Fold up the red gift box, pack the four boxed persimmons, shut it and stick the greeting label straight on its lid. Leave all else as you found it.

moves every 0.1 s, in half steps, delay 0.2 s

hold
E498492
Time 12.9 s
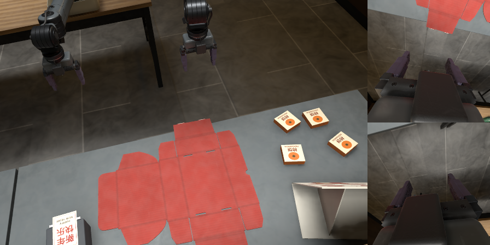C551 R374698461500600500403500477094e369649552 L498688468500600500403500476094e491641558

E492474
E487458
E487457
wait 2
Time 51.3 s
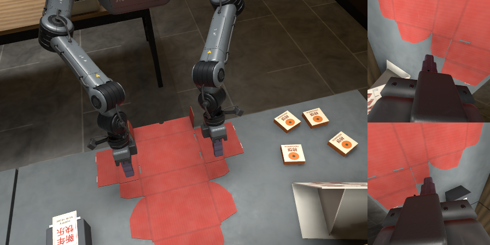C551 R435727379507595470521469407000e387637456 L513727397508594466479535591000e523638489

hold
hold
hold
R479524495488504499500 L515524506491494496500
R457546490474510498500e431510496 L530548511479488493500
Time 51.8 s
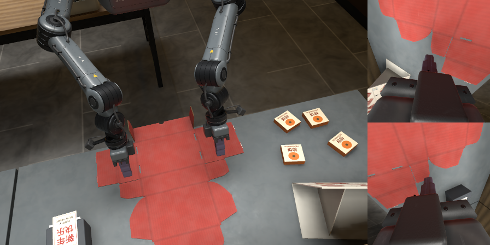C551 R434727379508595470521469407000e386637456 L513727397508594466479535591000e524638489

R446556493470514497500e424520500 L535560519475486494500
R450552492470512495500e434530503 L536554515475486494500
R451554488474510496500e447532506 L536554511477488492500
R451554488478508497500e461534507 L533556510481490493500
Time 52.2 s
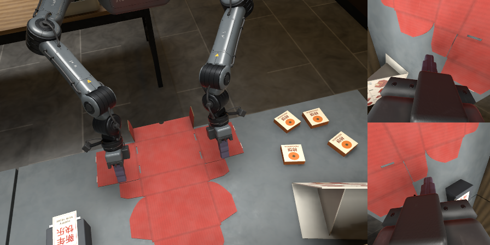C551 R427735378506589455515455412000e375639455 L518735399514588456474547585000e533642493

R466556494488504497500e482536506 L520556509
R484554498496502499500e503534505 L507550504
R500534498 L499532498
R510514500 L488514497
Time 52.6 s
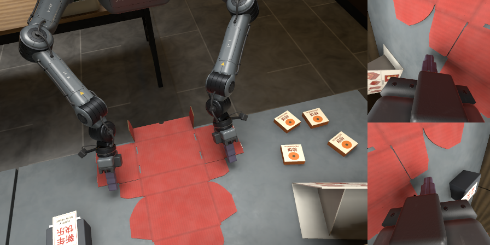C551 R417747376505581442508442419000e367647457 L525747402521581446470558576000e537650497

R519504505 L479504495
R529504507 L469504493
R523502506 L477502494
R521500505 L480500497
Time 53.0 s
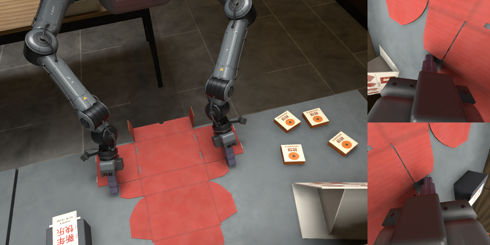C551 R418751376505581441508441420000e369650457 L523751401522581446470558575000e535653496

R521494505 L482494498
R521486505 L482486498
R521474505 L480474497e503478497
R524468504 L476468496
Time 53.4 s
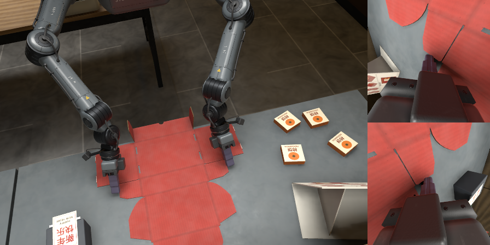C551 R418751376503581441508441420000e370650457 L523751401524581446470559575000e534653495

R525468506 L474470496
R523476508503496495500 L478476497
R500502500511488496500 L500500500509512506500
R479530493519480498500 L522528503518520510500
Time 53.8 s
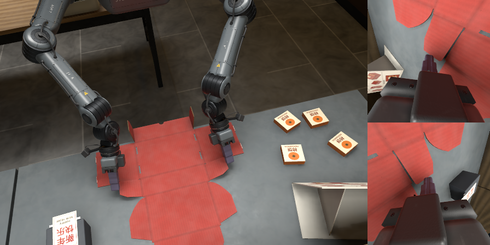C551 R420745376503581441508441420000e369647456 L522745401524581446470559575000e535649495

R481542493522480501500 L522542503520520509500
R495540497524484504500 L508540500521516507500
R512524501523492506500 L487524495519508505500
R521508505521498505500 L479506493518502504500
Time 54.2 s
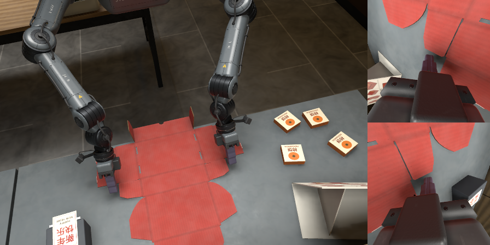C551 R417749375509587452518451415000e370648457 L525749401514587453476549584000e534650495

R521500505519498498500 L479500495510500509500
R519492505517498490500 L482492496501500515500
R521484507511498486500 L480482497496502516500
R521478507506498485500 L478474497494502515500
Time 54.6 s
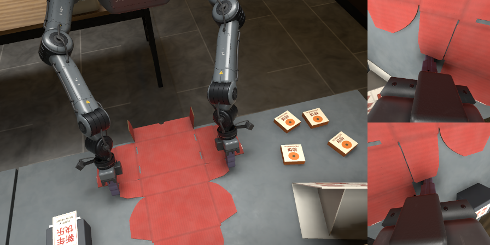C551 R419752375508594467522466409000e382652457 L523752400509593464477537590000e525653491

R525470508502498490500 L474468496
R531464509500498498500 L468466495500502502500
R539466509499498504500 L463466493501502496500
R542470512499498506500e526474496 L455470491501502494500
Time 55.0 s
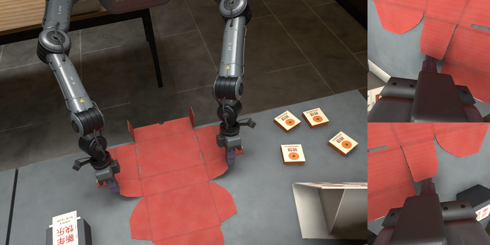C551 R420747375515595472519469407000e380649457 L522747400501592462474537589000e531650493

R546476515501498506500e535478500 L451476490501502494500
R546482515500500508500 L449480490502500492500
R548488514498500508500 L451486490502500492500
R551492512 L449494488e450496484
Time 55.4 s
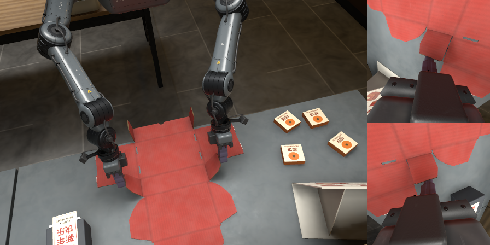C551 R428740377511595471522469407000e384644456 L514740398505593463477537590000e526646491

R551504512502500490500 L449506488498500510500
R551516512505502481500 L449514488495500519500
R546528513504500482500 L455526491496500518500
R542534512503500488500 L459534492497500512500
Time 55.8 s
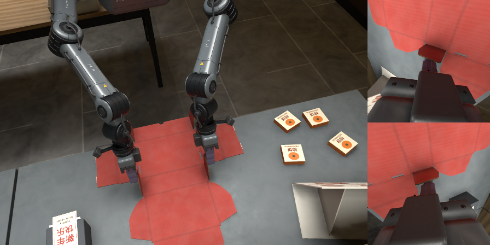C551 R439738380511595471522469407000e392644457 L503738395505593463477537590000e517645488

R533538508501500496500 L467538492499500504500
R523540506500500502500 L475540494500500498500
R514536503498500508500 L484536498502500492500
R508524502497500512500 L492524498503500488500
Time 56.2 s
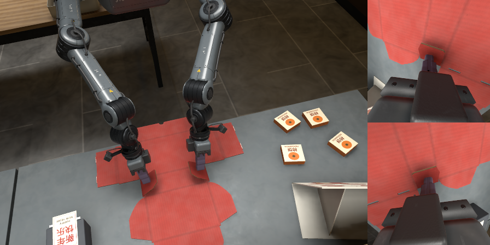C551 R448745382519594473519470406000e397651459 L494745393497592461474537589000e512652487

R504510501 L496512499
R502500500 L500500500
R492476500500500498500 L508474502500500502500
R482446496 L518446504
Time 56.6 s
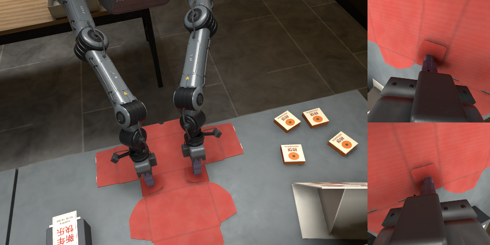C551 R450750383513595472521470407000e408657464 L492750393502593463476537590000e500657487

R474432490497500503500 L528434503501500496500
R471434491498500510500 L530434505502500490500
R465434494498500510500e471442485 L535432510502500490500
R459432492498500508500 L542432512502500492500
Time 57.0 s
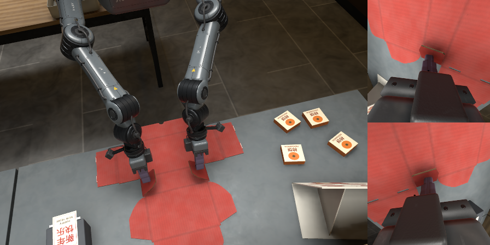C551 R447741382513595471521469407000e398648459 L496741393503593463476537590000e511649487

R444452487 L557452512
R436480485501500502500 L562480515500500498500e551472512
R457496492 L542496512e531484507
R488498499 Le510496502
